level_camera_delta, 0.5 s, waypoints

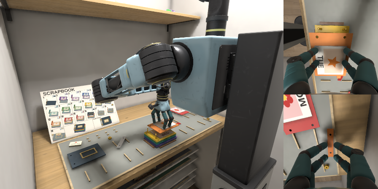R 429 438 1085, 0 100 0, 88 0 48, 14, tips 19 -15 131, 19 15 131, -19 15 131, -19 -15 131. L 104 393 761, 0 100 0, -59 0 80, 61, tips 18 39 131, 19 -39 131, -19 -39 131, -19 38 131. Base. Camera 501, 0 29 96, 100 1 0

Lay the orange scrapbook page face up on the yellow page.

R500500500500500500499t500500500i500499500m500500500r500500500 L488499493500501500485t500476495i500538489m500538489r500463489 B500500500
